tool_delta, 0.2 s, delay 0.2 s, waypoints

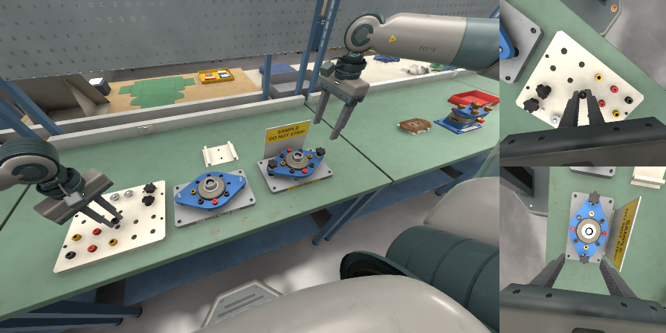R 260 334 483, 0 100 0, -32 0 95, 84. L -416 486 221, 0 100 0, -44 0 -90, 17. Base. Camera 528, 0 74 67, 100 0 0

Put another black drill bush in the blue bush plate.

R499500501500500500500 L552412477500500500483 B500500500
